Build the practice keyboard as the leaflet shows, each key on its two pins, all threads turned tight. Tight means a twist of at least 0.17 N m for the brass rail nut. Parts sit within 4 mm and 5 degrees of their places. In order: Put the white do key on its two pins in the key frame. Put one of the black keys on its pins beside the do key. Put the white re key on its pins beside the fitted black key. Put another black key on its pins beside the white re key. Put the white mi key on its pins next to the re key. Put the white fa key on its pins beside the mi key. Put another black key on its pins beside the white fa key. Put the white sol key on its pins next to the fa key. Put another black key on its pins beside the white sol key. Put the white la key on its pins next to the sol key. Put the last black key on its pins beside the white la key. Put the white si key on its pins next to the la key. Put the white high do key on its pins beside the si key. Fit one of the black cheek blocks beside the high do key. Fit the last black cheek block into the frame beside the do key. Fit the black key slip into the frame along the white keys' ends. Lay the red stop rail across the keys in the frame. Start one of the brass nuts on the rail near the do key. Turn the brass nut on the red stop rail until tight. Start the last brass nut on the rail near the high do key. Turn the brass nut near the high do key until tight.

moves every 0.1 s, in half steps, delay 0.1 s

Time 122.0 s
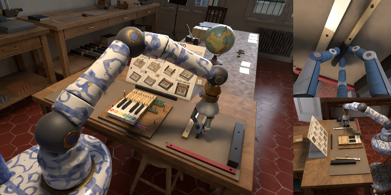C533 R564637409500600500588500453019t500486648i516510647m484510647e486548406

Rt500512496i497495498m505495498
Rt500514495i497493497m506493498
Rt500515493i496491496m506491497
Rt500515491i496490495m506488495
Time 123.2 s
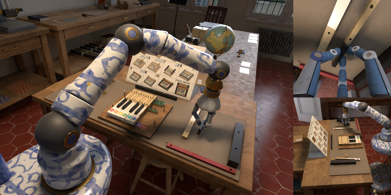C533 R564629409501600500588500453015t500488647i515509646m487509646e485545404

R436440521
R402468535
R380488540
R370498545
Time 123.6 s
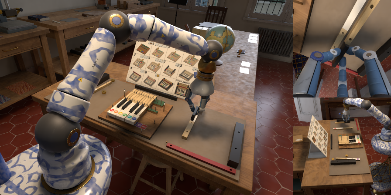C533 R552616413501600501588500453015t500488647i515509646m487509646e472535404

R370500545e394462487
R371500543e398470483
R370502542e404472474
R382508538500500500500e421478474
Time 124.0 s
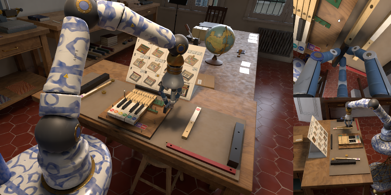C533 R524615422501600501588500453015t500488647i515509646m487509646e449527400

R402518532e439488481
R439528521e467500496
R475530508e491506508
R496520501e501506510
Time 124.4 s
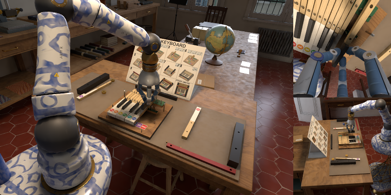C533 R504619429502600501588499453015t500488647i515509646m487509646e436524396

hold
R500500500501500501500
hold
R500500500
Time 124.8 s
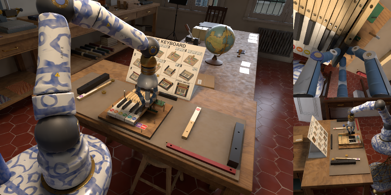C533 R503622429501600501588500453015t500488647i515509646m487509646e436524398

R499506499501502496500
R500514500503502494500
R500512500
R500510500
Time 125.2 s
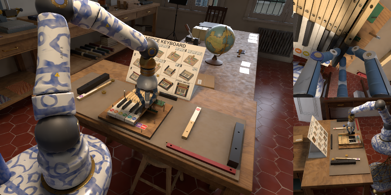C533 R503623429503600503588499452015t500488647i515509646m487509646e435524398

R500510500
R500512500
R501514499
R501514499
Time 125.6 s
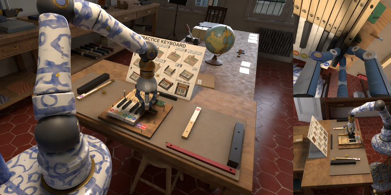C533 R503626430503600503588499452015t500488647i515509646m487509646e436525399

R500510500
hold
hold
hold
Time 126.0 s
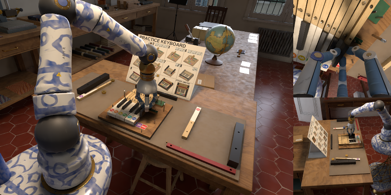C533 R503628429503600503588499452015t500488647i515509646m487509646e436526400

R500500500t500501500i500500501m499500500
Rt500501500i499500500m501500500
Rt500499500i501500500m499500500
R500498500t500499499i502500499m498500500
Rt500498499
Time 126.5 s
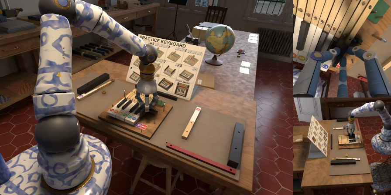C533 R503628429503600503588499452017t500486647i515510647m486511646e436526400

R500494500t500498499i503501500m497501500
R500482500t500492500i505502500m495502500
R499468501i503502500m496501500
R486452514t500495500i501500500
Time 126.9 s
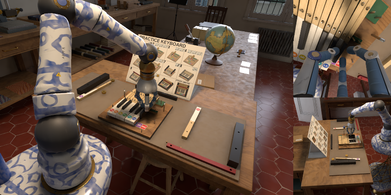C533 R503626430503600503588499452023t500483646i519511646m483511646e436525399

R470444532500502500500
R445462558497504500500
R422488580497504503500e452522520
R410500594499504501500
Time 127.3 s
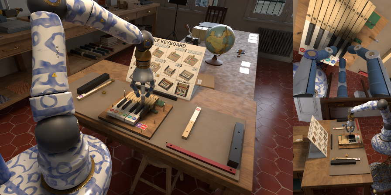C533 R497617436503600503587498451029t500478646i520511646m481512646e431523395

R409502593499504501500
R410500591500504503500
R410500594500506503500
R409502593500506503500e466542534
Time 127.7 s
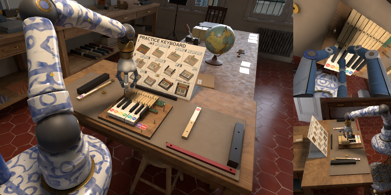C533 R478616456503600501586498449029t500478646i520511646m481512646e421530401

R409502593500504503500e472546537
R412500593500504503500e480548537
R412502593501504504500
R416508589501504504500
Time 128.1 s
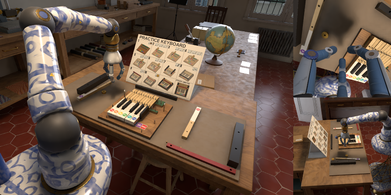C533 R458616476502600500584498446029t500478646i520511646m481512646e414540409

R427518577500504503500
R453542549
R480562523
R496558507
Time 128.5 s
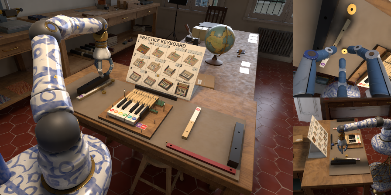C533 R443621492501600499583499444029t500478647i520511646m481512646e414551417

R501542501
R501522499
hold
hold
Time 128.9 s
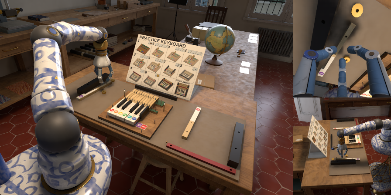C533 R443630493500600499582500443029t500478647i520511646m481512646e413554418

hold
R501510501e494508500
R499520501e493512504
R499530501e493514504
